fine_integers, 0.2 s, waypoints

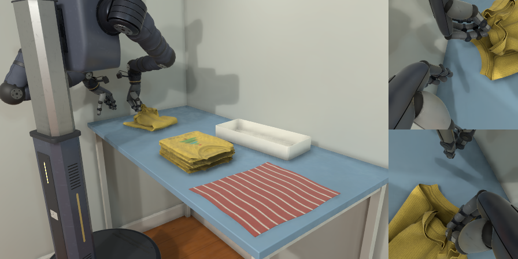R 421 129 68, -1 -59 -81, 1 81 -59, 0, tips 15 44 122, 16 57 126, 3 53 124, -12 49 121, -28 51 109. L 286 220 82, 0 0 -100, -98 -21 0, 96, tips 15 12 123, 21 -106 124, 4 -106 125, -13 -107 122, -28 -104 102. Base. Camera -649 -1007 442, 77 56 -30, 58 -81 -2
42141,12877,6790,-119,-29808,9791,0,1547,4414,12202,1649,5662,12561,345,5303,12374,-1250,4917,12144,-2778,5128,10916,28619,22023,8242,-24462,19697,11,9600,1512,1192,12287,2130,-10592,12386,404,-10591,12544,-1268,-10700,12193,-2825,-10419,10234,0,0,0

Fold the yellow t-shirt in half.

42127,13382,4654,-30,-30033,9353,0,1866,6677,11069,1935,3771,11783,429,4697,12101,-1250,5001,12145,-2762,5222,10918,28617,22009,8245,-24552,19581,8,9513,1494,1204,12281,2125,-10533,12409,405,-10535,12534,-1262,-10649,12195,-2767,-10439,10195,1,0,-3
